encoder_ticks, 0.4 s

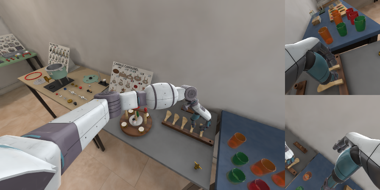R joints 1 114 15 120 91 -56 42, 560 -409 1331, 0 0 -100, 100 0 0, 119, tips 21 -14 152, 30 130 154, 6 130 155. L joints 67 15 -77 76 90 -60 -40, 621 -182 901, -12 -2 -99, 3 100 -3, 23, tips 21 -36 153, 34 -79 154, 9 -79 154. Torso joints 568. Base. Head 18 42. Camera 107 26 1555, 71 23 -67, 31 -95 0
2059,3340,2219,3415,3080,1414,2522,119,21,-14,152,30,130,154,6,130,155,2814,2214,1169,2913,3077,1370,1598,23,21,-36,153,34,-79,154,9,-79,154,568,0,0,2048,2253,2526

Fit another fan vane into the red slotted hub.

2056,3341,2220,3415,3080,1417,2524,119,21,-13,152,30,130,154,6,130,155,2808,2120,1161,2781,3114,1333,1449,23,22,-36,154,34,-79,154,9,-79,154,569,0,0,2048,2253,2526
